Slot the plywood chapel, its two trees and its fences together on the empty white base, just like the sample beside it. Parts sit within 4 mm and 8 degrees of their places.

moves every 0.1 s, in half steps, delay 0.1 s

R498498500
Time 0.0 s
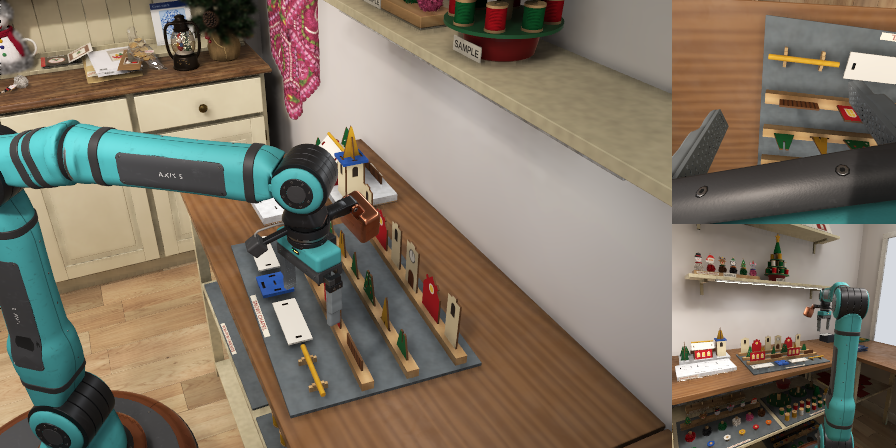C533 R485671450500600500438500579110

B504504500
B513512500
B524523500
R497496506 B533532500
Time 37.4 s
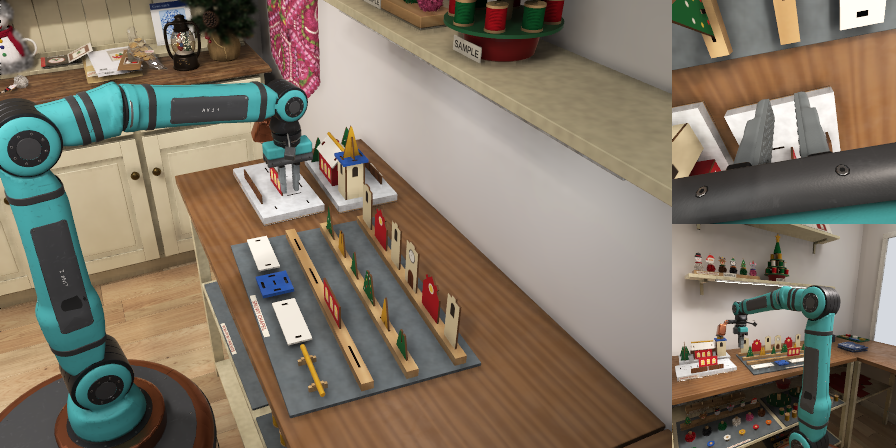C533 R468696585499600501407500464020

R534498375498504498500
R536498375
R534498375
R534498375498502500500
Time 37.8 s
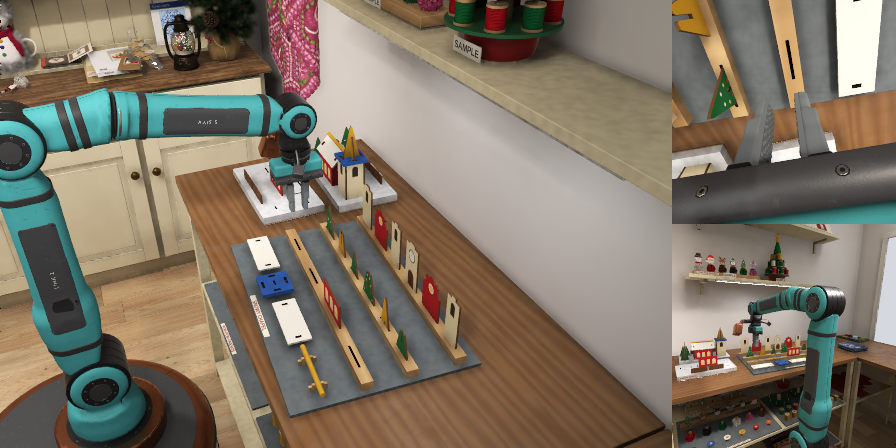C533 R473696566500600501406500465020

R534498375
R534498375498502500500
R534498373498502500500
R534498373498502500503
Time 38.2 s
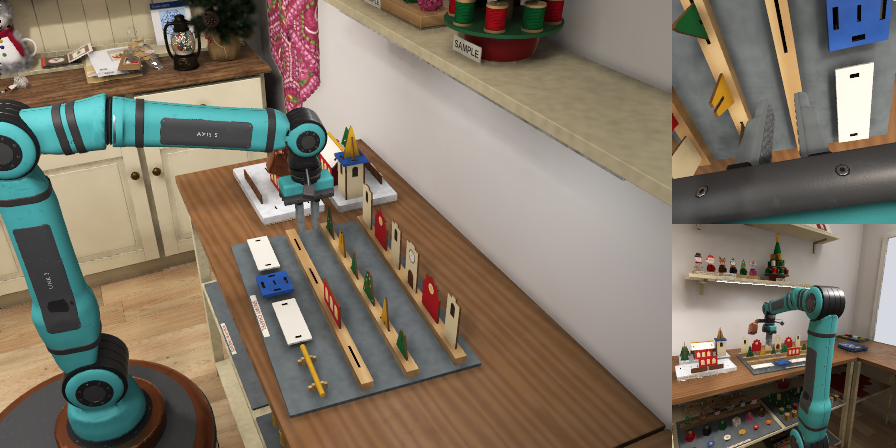C533 R480695541500600501406500466020

R534498375
R536500375498502500500
R536502375
R534506377496504500500
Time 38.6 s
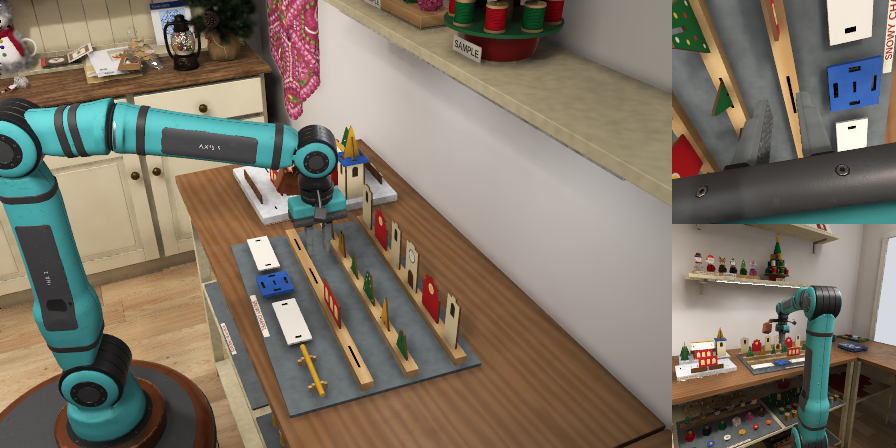C533 R487695519499600501405500467023

R529510390
R523514410
R516520441
R509522471
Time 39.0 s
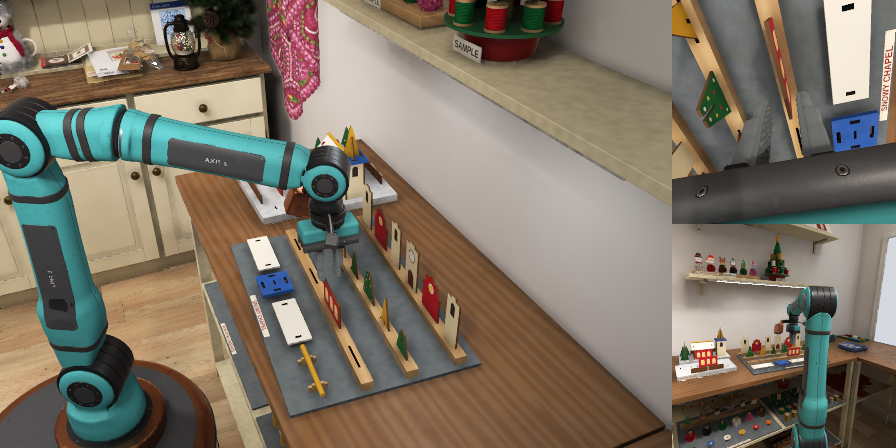C533 R492698501499600500405500469023

R501516490
hold
hold
R498498500
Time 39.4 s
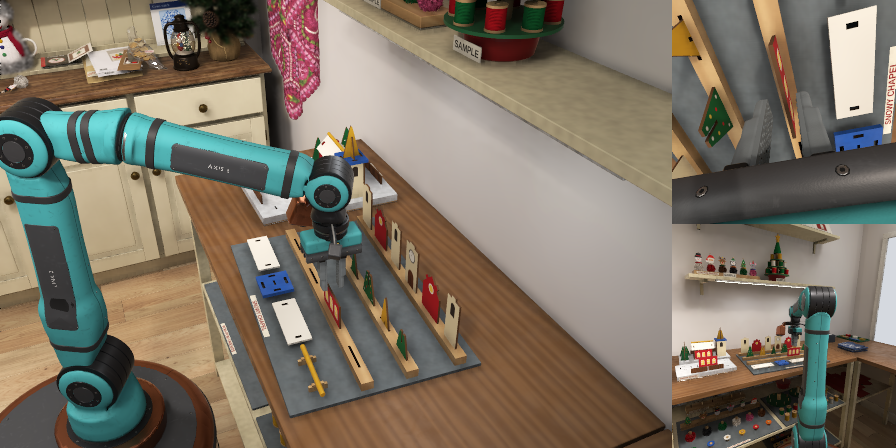C533 R493700498499600500405499469023

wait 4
R496498502
hold
R496496502
hold
hold
hold
R498512502
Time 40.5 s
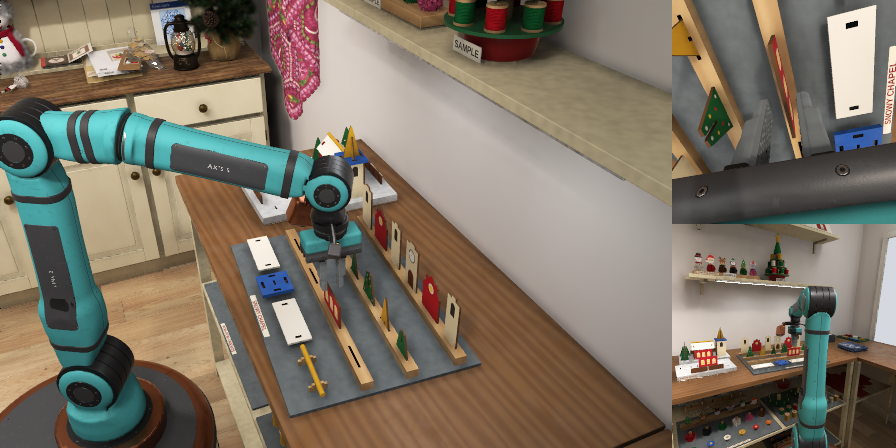C533 R493700498499600500405499469023

R498528502
R498550502
R498560500500500498500
R498556500
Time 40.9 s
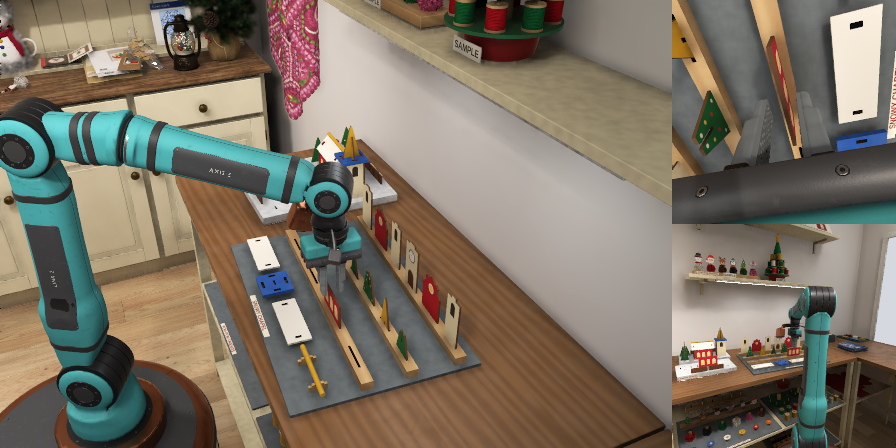C533 R493705499499600500405499469023

R498544500
R498524502
R496510502
hold
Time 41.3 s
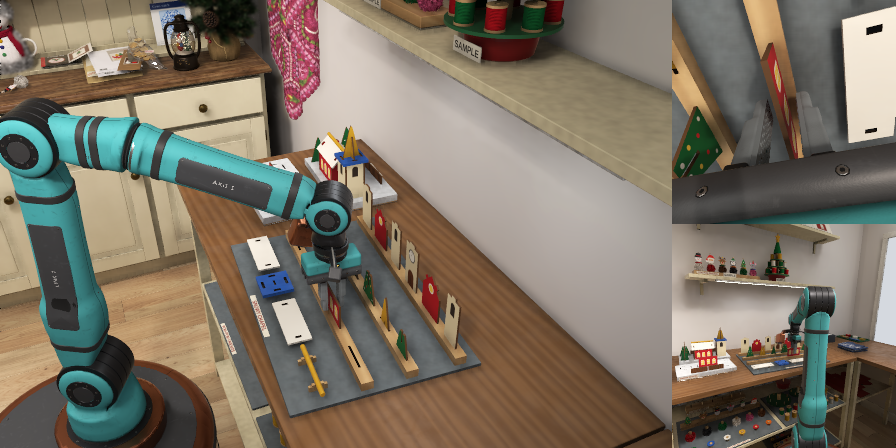C533 R493713498500600500405500469023

R498498500500500500477
hold
hold
hold
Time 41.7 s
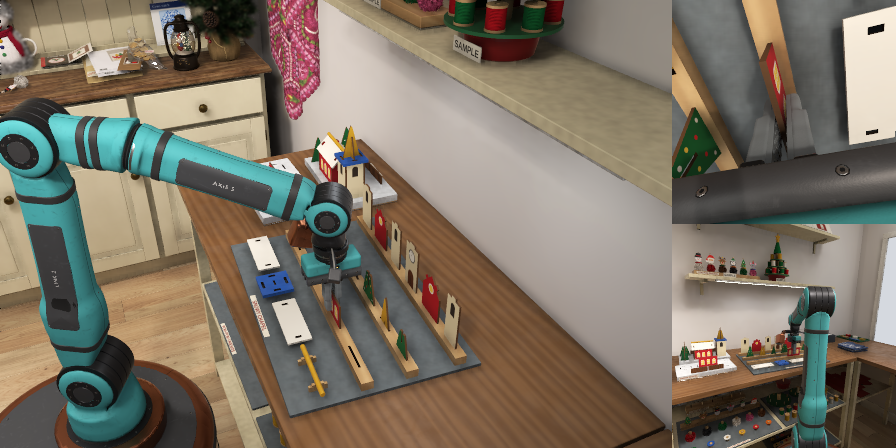C533 R493714499500600500405500469004

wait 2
R498482500
R496464502
R494448516
R491442535
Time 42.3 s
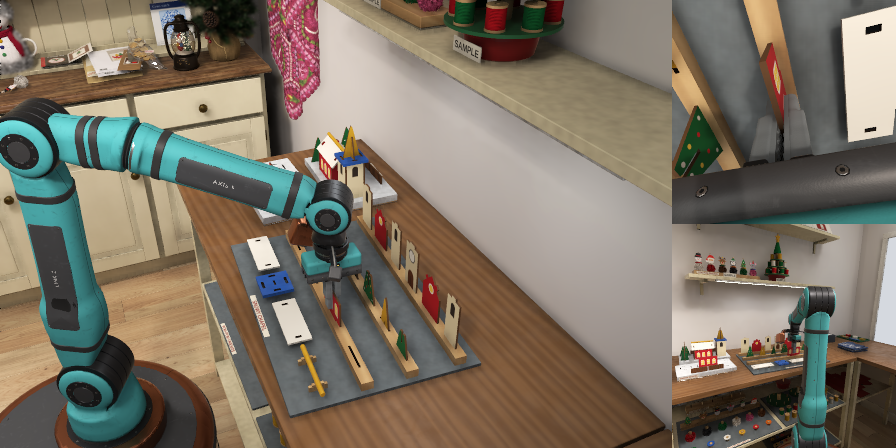C533 R493713499500600500405500469003

R485448571502498500500
R480458601
R476472622
R475482630500498500500
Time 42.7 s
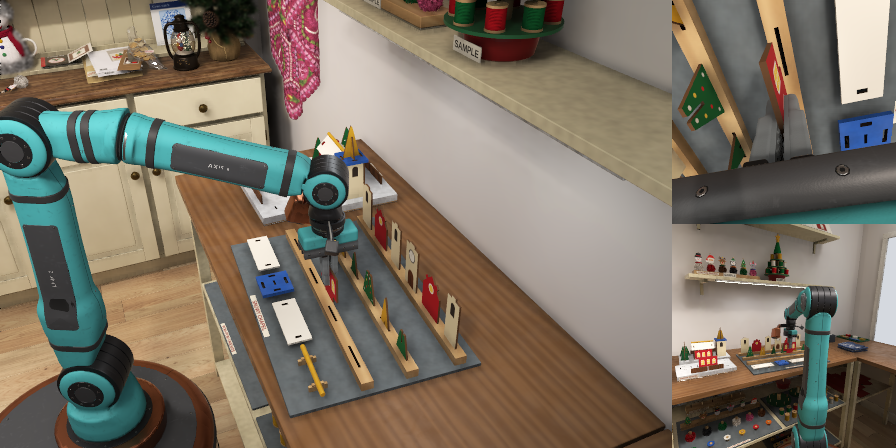C533 R491703509500600500405500468003

R475492632
R475496634502498500500
R475498634502498500500
R475496634502496500500
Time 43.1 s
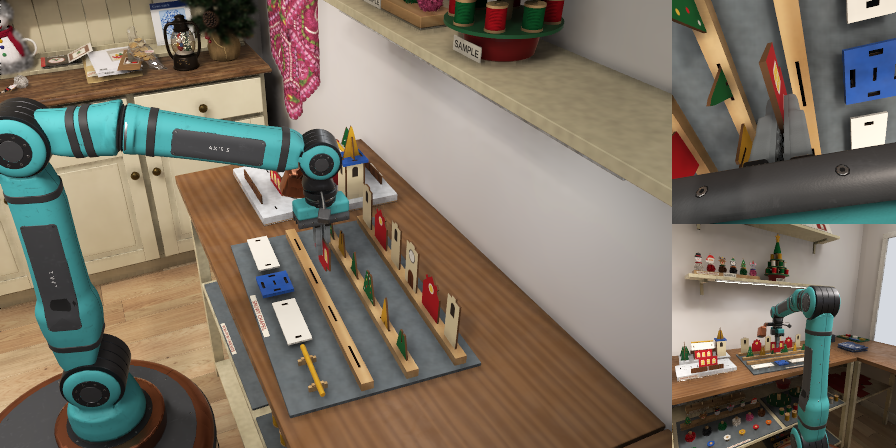C533 R487701532500600499405500467003

R475498634
R475498632
R475498632502498500500
R475498634
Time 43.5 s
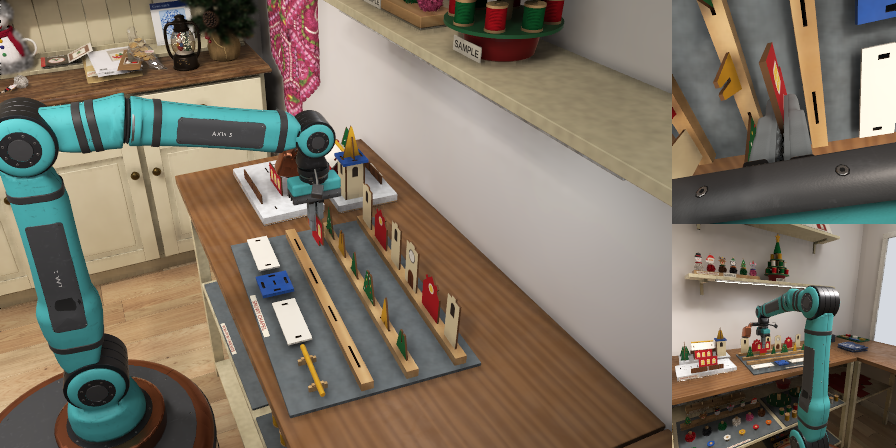C533 R484701553500600499406500466003

R475498634502498500500
R475498634502498500500
R475498634
R475498634502498500500
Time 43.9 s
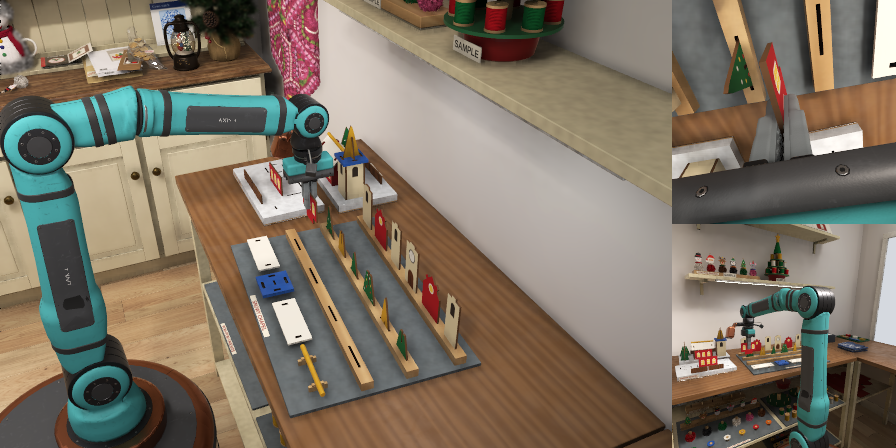C533 R479701579500600499406500465003

R475498634
R477498632502496500500
R477500632
R477500632
